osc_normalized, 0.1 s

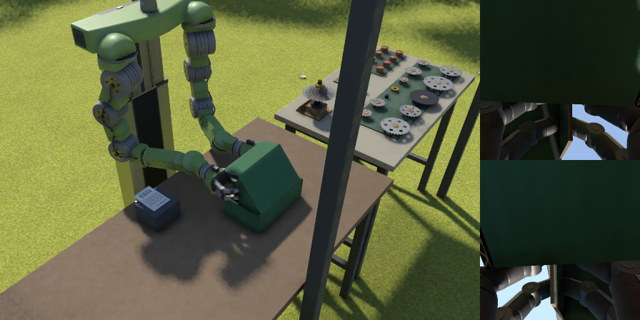R 578 -143 914, 99 -9 6, 8 99 10, 0, tips 18 -10 143, 18 3 140, -18 6 142, -18 -7 142. L 573 84 911, 99 13 6, -13 99 -10, 6, tips 19 15 143, 18 -7 140, -18 -9 142, -18 13 142. Base. Camera 1312 -1049 2002, -49 60 -63, 77 64 1

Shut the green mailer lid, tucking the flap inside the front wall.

[0.000, 0.000, 0.000, 0.000, 0.000, 0.000, 1.00, 0.000, 0.000, 0.000, 0.000, 0.000, 0.000, 0.000, 0.000, 0.000, 0.000, 0.000, 0.000, 0.000, 0.000, 0.000, 0.000, 0.000, 0.000, 0.51, 0.000, 0.024, 0.008, 0.000, -0.012, 0.008, 0.000, -0.011, 0.002, 0.000, 0.028, 0.007, 0.000, 0.000, 0.000]
